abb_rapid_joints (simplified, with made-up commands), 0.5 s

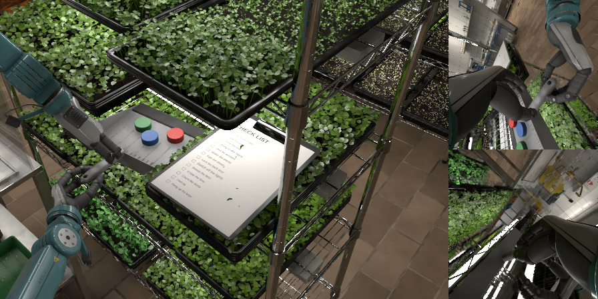R joints 53 -20 -98 56 11 10 -51, 338 365 43, 61 79 -8, -79 60 -11, 12, tips 15 32 124, 21 56 124, 4 63 126. L joints 25 106 -46 134 55 -28 13, 358 391 94, 18 27 -95, -78 62 3, 50, tips 15 -14 125, 21 -79 125, 4 -79 125. Torso joints 409. Camera 571 -371 812, 6 72 -69, 100 -8 0
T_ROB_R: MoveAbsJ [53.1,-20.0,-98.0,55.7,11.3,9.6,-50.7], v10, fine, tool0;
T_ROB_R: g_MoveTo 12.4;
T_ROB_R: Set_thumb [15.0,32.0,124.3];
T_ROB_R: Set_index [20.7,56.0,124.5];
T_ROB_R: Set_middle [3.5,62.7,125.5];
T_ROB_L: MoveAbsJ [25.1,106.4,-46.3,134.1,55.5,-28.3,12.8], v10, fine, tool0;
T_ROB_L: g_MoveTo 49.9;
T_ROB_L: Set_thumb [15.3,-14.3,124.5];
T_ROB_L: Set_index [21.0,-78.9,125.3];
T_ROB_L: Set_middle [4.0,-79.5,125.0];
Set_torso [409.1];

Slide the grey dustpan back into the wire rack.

T_ROB_R: MoveAbsJ [53.0,-20.0,-97.9,55.7,11.3,9.7,-50.7], v10, fine, tool0;
T_ROB_R: g_MoveTo 0.0;
T_ROB_R: Set_thumb [15.5,45.1,120.6];
T_ROB_R: Set_index [20.2,53.2,123.5];
T_ROB_R: Set_middle [4.4,50.5,120.3];
T_ROB_L: MoveAbsJ [24.1,102.4,-49.6,130.7,49.5,-27.0,14.3], v80, fine, tool0;
T_ROB_L: g_MoveTo 43.8;
T_ROB_L: Set_thumb [15.3,-18.3,124.0];
T_ROB_L: Set_index [21.0,-76.4,125.3];
T_ROB_L: Set_middle [4.0,-77.5,125.0];
